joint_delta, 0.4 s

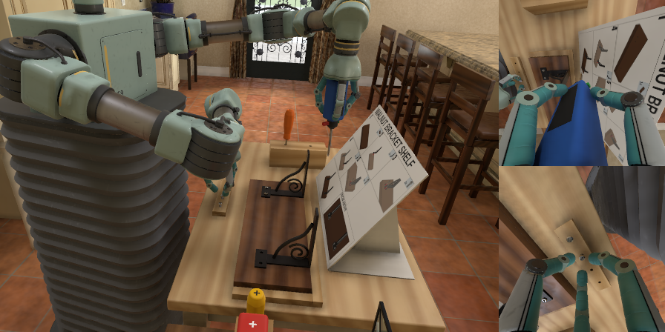R joints 74 1 -98 111 -143 109 124, 322 76 51, 1 -1 -100, -67 74 -1, 25, tips 0 -20 147, 18 10 147, -18 11 147. L joints 97 29 -82 74 -134 128 39, 589 197 274, 0 0 -100, 78 63 0, 39, tips 0 23 145, 27 -17 145, -23 -15 145. Torso joints 386. Base. Camera 623 -744 589, -24 85 -47, 96 29 4

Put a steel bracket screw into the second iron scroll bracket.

R490505498496496490498499t500500499i500500499m500500499 L501500500500500501499485t502483491i455519469m538511478 B500500500
